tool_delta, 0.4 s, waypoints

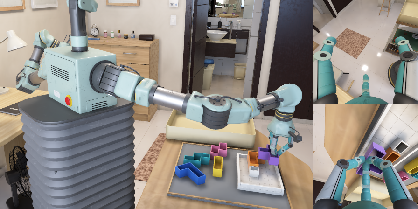R 466 560 1034, 3 99 13, -97 0 25, 0, tips 0 -10 146, 6 3 146, -5 4 145. L -445 383 1798, 79 56 26, 51 -35 -79, 142, tips 0 82 147, 71 -41 147, -71 -41 147. Base. Camera 655, 1 34 94, 100 -2 0

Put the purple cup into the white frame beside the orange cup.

R502499506500502501504t500514491i483490488m516489488 B500500500
